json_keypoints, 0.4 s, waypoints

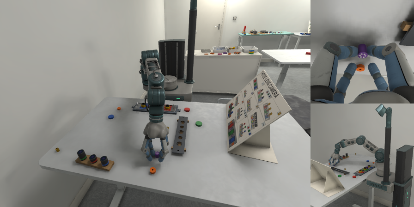R 733 53 27, 36 2 -93, 60 76 25, 37, tips 0 -24 157, 25 0 160, 0 32 158, -32 0 158. Base. Camera 1165 189 568, -82 -23 -52, -23 97 -7
{"arm": {"points": [689.8, 50.1, 138.9, 716.1, 31.5, 19.9, 750.4, 74.5, 34.4], "thumb": [0.0, -23.9, 156.9], "index": [25.0, 0.0, 159.7], "middle": [0.0, 31.9, 157.8], "ring": [-31.9, 0.0, 157.8]}, "base": [0.0, 0.0, 0.000]}

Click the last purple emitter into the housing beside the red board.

{"arm": {"points": [690.4, 50.0, 142.8, 715.3, 30.3, 23.2, 751.6, 76.1, 38.4], "thumb": [0.0, -26.3, 157.2], "index": [27.2, 0.0, 159.8], "middle": [0.0, 34.4, 157.7], "ring": [-34.4, 0.0, 157.8]}}
